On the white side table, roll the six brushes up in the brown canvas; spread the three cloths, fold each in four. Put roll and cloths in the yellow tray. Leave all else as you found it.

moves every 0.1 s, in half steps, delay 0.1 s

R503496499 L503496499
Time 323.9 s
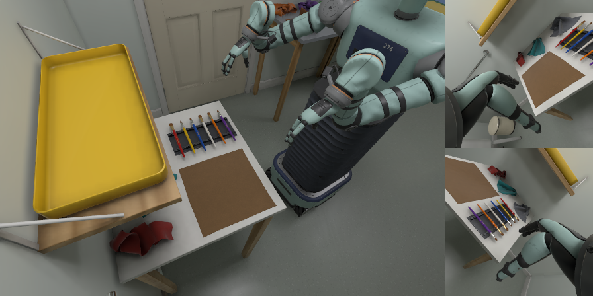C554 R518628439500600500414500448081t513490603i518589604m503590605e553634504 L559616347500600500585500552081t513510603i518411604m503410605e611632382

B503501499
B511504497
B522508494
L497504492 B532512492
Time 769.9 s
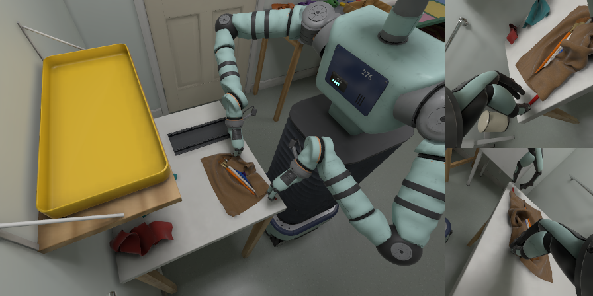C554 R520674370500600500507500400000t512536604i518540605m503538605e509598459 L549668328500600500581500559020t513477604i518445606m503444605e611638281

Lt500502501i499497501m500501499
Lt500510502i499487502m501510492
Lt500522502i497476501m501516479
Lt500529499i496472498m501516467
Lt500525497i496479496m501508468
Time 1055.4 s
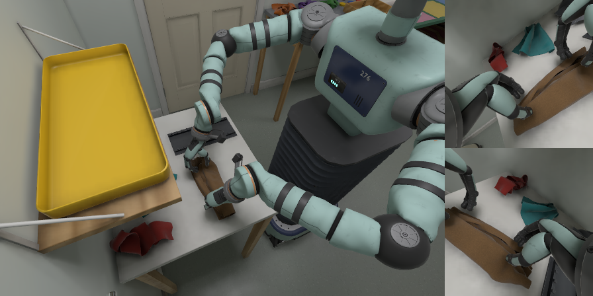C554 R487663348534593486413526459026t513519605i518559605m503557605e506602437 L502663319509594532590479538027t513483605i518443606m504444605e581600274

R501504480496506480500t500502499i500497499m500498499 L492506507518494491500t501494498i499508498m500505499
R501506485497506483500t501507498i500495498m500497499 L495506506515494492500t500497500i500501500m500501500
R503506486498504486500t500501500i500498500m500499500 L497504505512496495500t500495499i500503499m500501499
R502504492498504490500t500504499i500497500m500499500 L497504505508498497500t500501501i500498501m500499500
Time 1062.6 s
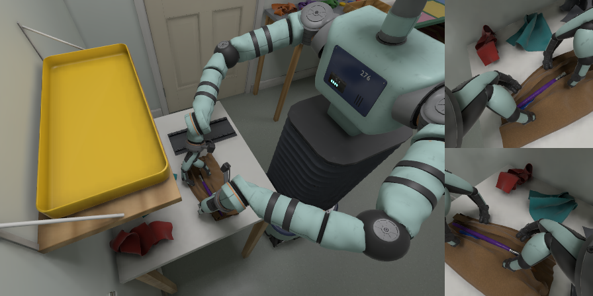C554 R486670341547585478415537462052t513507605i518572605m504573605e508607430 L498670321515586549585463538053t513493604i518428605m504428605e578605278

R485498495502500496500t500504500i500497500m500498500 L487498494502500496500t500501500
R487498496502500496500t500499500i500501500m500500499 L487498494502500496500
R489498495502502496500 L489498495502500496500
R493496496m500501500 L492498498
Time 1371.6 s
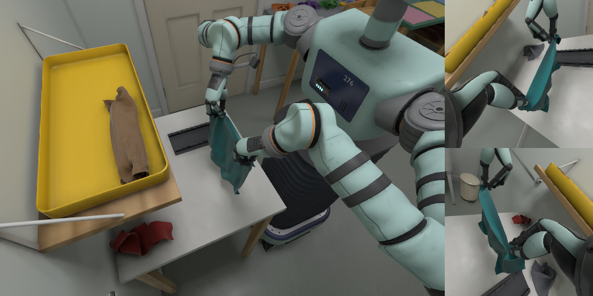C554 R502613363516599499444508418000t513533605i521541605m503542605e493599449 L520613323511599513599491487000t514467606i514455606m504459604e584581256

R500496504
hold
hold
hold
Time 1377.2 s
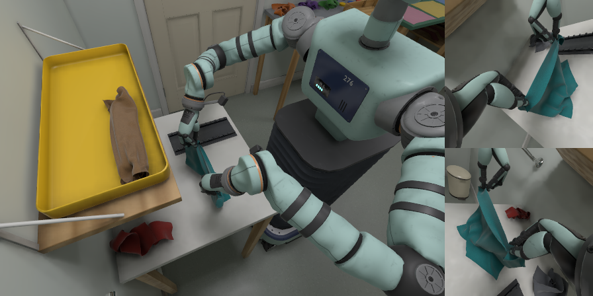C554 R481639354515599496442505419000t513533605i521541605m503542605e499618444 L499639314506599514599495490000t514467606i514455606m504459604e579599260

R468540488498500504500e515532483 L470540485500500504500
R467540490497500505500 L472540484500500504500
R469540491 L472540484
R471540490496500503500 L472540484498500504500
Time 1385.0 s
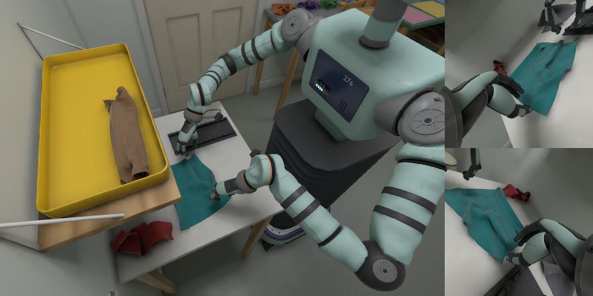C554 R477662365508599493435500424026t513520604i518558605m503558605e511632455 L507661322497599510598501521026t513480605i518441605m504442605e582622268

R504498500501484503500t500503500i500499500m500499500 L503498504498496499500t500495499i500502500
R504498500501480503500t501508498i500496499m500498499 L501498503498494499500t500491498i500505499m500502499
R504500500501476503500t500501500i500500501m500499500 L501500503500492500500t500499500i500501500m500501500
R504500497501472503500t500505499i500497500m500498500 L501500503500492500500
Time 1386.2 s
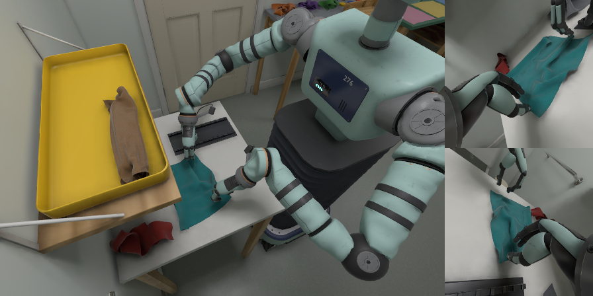C554 R479664363503600498492499400022t512522604i518557605m503556606e507628454 L507664324497600507593500537022t513478605i518443605m504443605e579626272

R505504498501470503500 L501506503500492500500
R505504498501472503500 L502506505500492500500
R505504498501474503500 L503506504498494499500
R505504498501480503500 L503506504500496500500
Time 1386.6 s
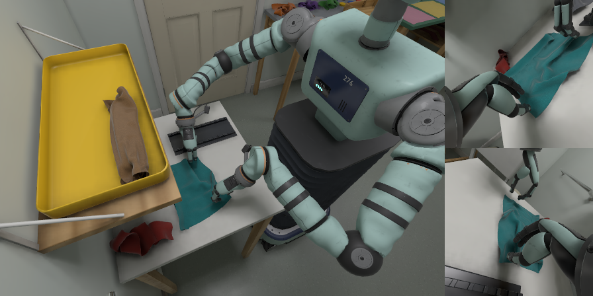C554 R479666363501600499515499401022t512522604i518557605m503556606e506627451 L506666324497600507591500542022t513478605i518443605m504443605e578628274

R505506498501484503500 L502504501500496500500
R505506498501488503500 L502504501e495498502
R503506499502492501500 L502506501500498500500
R502506501 L502506501
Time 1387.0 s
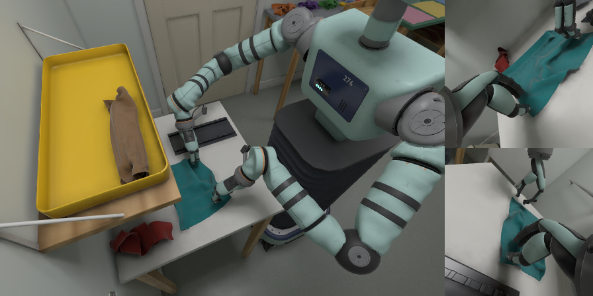C554 R480668363500600500526500404022t512522604i518557605m503556606e505628448 L506668325497600506590500544022t513478605i518443605m504443605e578628275

R502508501 L502508501
R502510501 L502510501
R502512501 L502512501
R502512501 L502512501
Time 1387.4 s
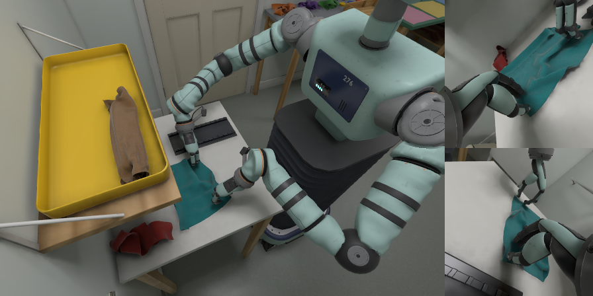C554 R480671363500600501527501404022t512522604i518557605m503556606e506628448 L506670325497600507589500545022t513478605i518443605m504443605e578629276

R502510501 L502510501
R502508501 L502508501
R503504499 L503504499
R503500499 L503500499
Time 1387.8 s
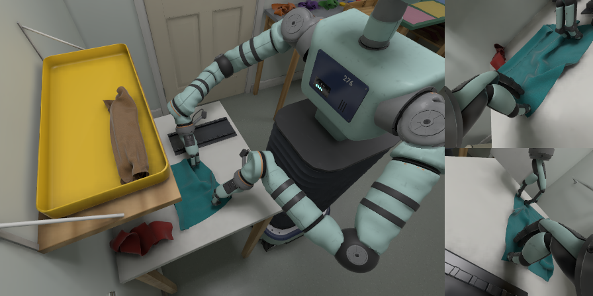C554 R480673363500600501527501404022t512522604i518557605m503556606e507630447 L506673325497600507589500545022t513478605i518443605m504443605e579630276

hold
L502498501
hold
Rm501501499
R502498501
L502500501
R502500501
hold
L502500501
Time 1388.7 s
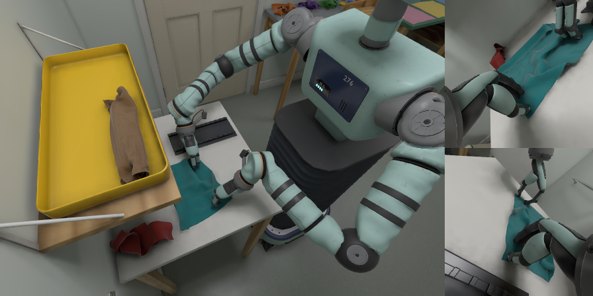C554 R480674363500600500527500404023t512522604i518557605m504557605e507630447 L506674325497600506589500545022t513478605i518443605m504443605e579631276

Lt500499500
Rt500504500i500496500m499496500 L502502501t500494500i500505500m500504500
hold
R500502500t500504500i500496500 L503500499i500505500m500504501
Rt500504500i500495500m500496500 Lt500495500i500505500m500504501
R502500501m500496500 Lt500495500i500505500m500504500
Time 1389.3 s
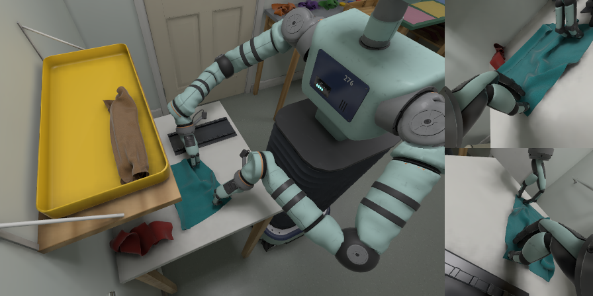C554 R480674363500600500527500404016t513525604i518553605m503554605e507630447 L507674325497600507589500545013t513473605i518448605m504447605e579631276

R502500501t500503500i500496500 Lt500495500i500505500m500505500
Rt500504500i500495500m500496500 Lt500495500i500505500m500504500
Rt500504500i500495500m500496500 Lt500494500i500505500m500504501
Rt500504500i500495500m500496500 L500502500t500494500i500506500m500504501
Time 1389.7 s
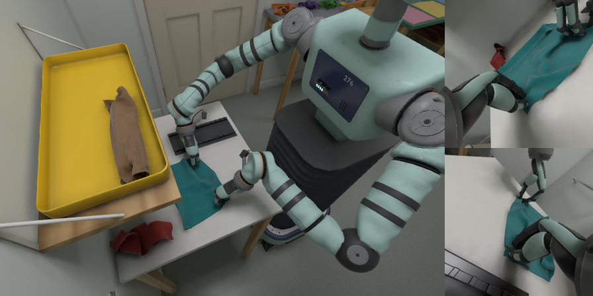C554 R480674363500600500527500404008t513528604i518549605m503550605e507630447 L507674325497600507589500545003t513469605i518453606m504453605e579631276

Rt500504500i500495500m500496500 L500502500t500493499i500507499m500505500
R502502501t500505500i500495499m500496500 L502502501t500496499i500507498m500506500
Rt500506500i500494499m500496501 Lt500491498m500502499
Ri500497499m500496500 Lt500484495i498509496m500504497
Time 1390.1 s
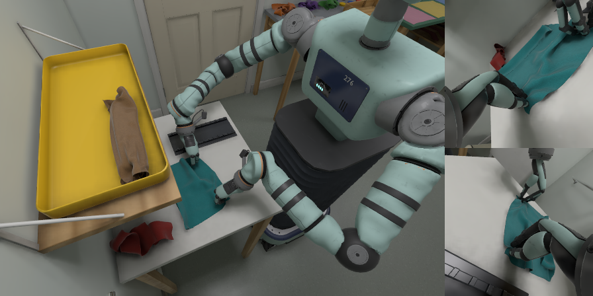C554 R480674363500600500527500404001t512531605i518544606m503545605e507630447 L506673325497600506589500545000t513468606i519456606m504456606e579630277

Rt501502499i500498499m500495500 L503502499t501477492i498513494m500505496
R500500500t501507498i499495498m500498499 L503500499t501476491i498514494m500507497
Rt502513496i499491497m501498499
Rt502519493i498487495m501497497
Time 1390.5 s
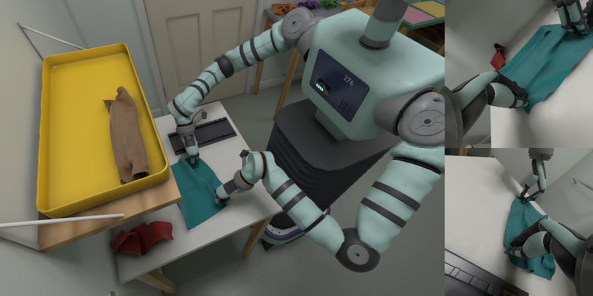C554 R480674363500600501527501404000t512532605i518544606m503540605e507630447 L506673325497600507589500545000t514468606i523458605m503456605e579630276

Rt503520492i498486494m501496497 L502502501t501475491
R502502501
L503500499
Lm501506497
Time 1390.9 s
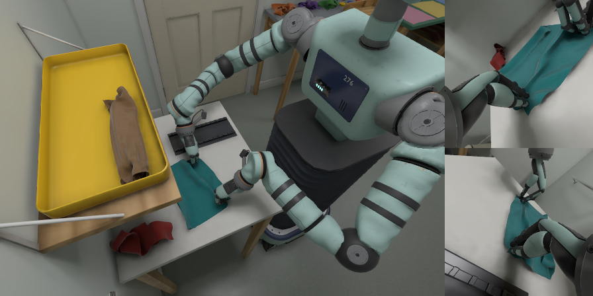C554 R480674363500600500527500404000t511535604i520544606m504540604e507630447 L506673325497600507589500545000t513468606i523459605m503457605e579631276

Lt501474491i493512495m501507497
hold
hold
L502502501
hold
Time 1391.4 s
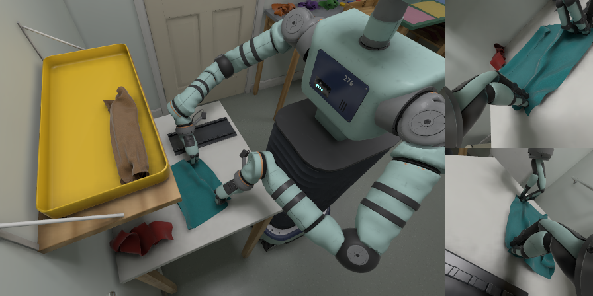C554 R480674363500600500527500404000t511536604i520543606m504540604e507630447 L506674325497600506589500545000t513469606i523460605m503458605e579631276

L502500501
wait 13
L502502501
hold
hold
R502500501 L503496499
R502494501 L501492498
R502488501 L499486497
R503480499 L499480497i494511495
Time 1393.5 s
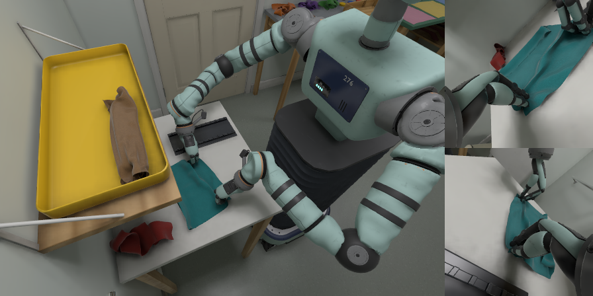C554 R480674363500600501527501404000t511536604i520544606m504540604e507630447 L506673325497600507589500545000t513469606i522460605m503458606e579630276

R501476498m500496498 L499476497499502502500
R499472497497502501500 L496472496499504502500
R498466495496504500500 L492466489499508502500i497513494
R497462492496504498500 L489462486498512504500
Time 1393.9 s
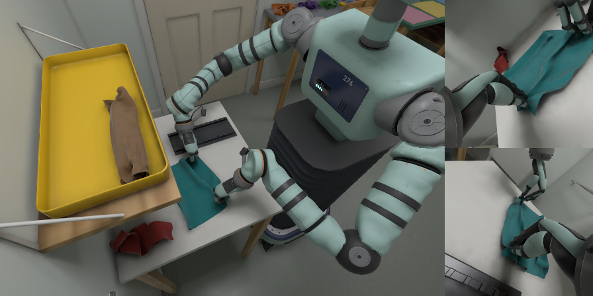C554 R479669362500600500527500404000t511536604i520544606m504540604e506628448 L505669324497600506590500543000t511468606i518459605m503459606e578629275

R496458491496504498500 L487458485498514504500
R496456491496506498500 L486454484498514504500
R496454491496506500500i497490496 L486454484498514504500
R496450489496506500500t503514494 L486452484497514505500
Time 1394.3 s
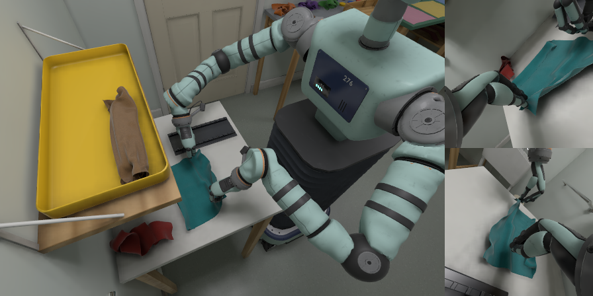C554 R478660360501600497523497403000t512538603i519540605m504541605e503625448 L502660320495600505594503534000t511468606i518459605m503459606e578623271

R496450491496506500500 L487452485499512506500e498464481
R496452491496506500500 L489452486500510504500e497466483
R497452492495506497500t505515494i502490496 L490452488498508504500
R498450495495506497500i502491496 L492450489498506504500m501506497
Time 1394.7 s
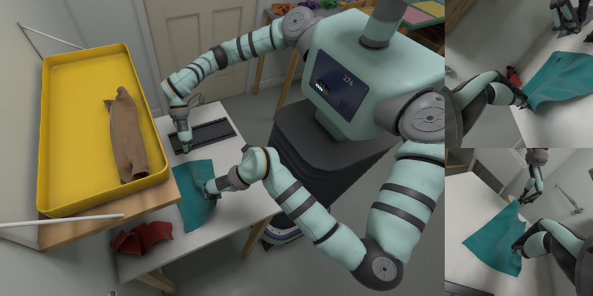C554 R477650358501600494518494402000t509537604i515540605m504542605e501620447 L499650317492600505597507525000t511468606i518459605m503459606e578615267

R498446495496504500500t504507498i502496499m500497499 L494446490498504504500
R498442495496504500500t502501499i501501500m499500500 L494442490500504504500
R498440495496504500500i501503501 L494440490500504504500
R499440493496504500500t501501499m499500500 L494440490499504506500
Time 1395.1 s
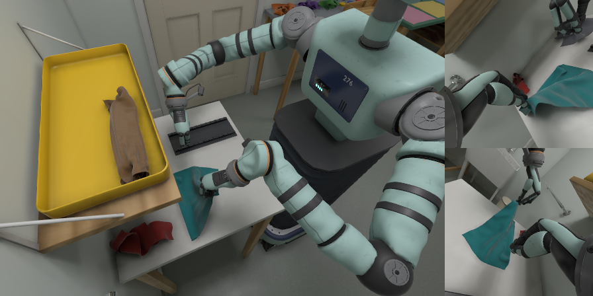C554 R476639356501599490514490402000t510536604i518539604m504542605e498615447 L497638314489599504597510521000t511468606i518458605m503459605e577609265

R498442495494506499500t501503499 L495440493499504506500
R498442495i500501500m500499500 L495442493498504504500
R498444495496504500500 L495444493498504504500
R497448496496504500500 L496448494500504504500
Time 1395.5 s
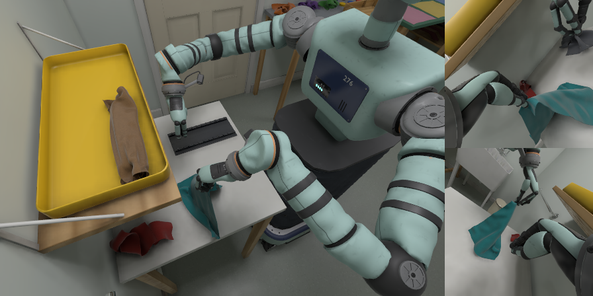C554 R475626355501599486511486402000t510536604i518540605m503542605e496609447 L495626312485599504597514518000t511468606i518458605m503459605e576602263

R499454497496504498500i501501500 L496452494500502504500
R501460498496504498500i501502500 L498460495
R501466498 L499468497499500502500
R501476498497500501500t501502499e498498490 L500474500498502504500
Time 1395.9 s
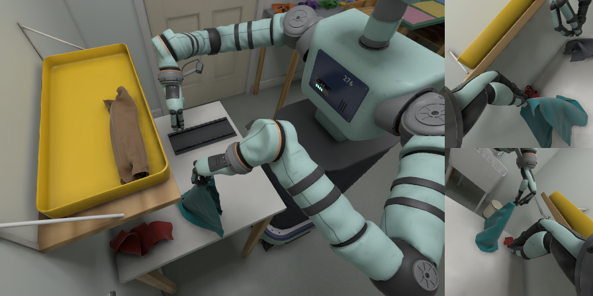C554 R474616354501599483508483402000t510536604i519539605m503542605e494604446 L493616311483598504597516516000t511468606i518458605m503459605e575597262

R501486498 L502484501
L502494501500500500500
Rt501503499
hold
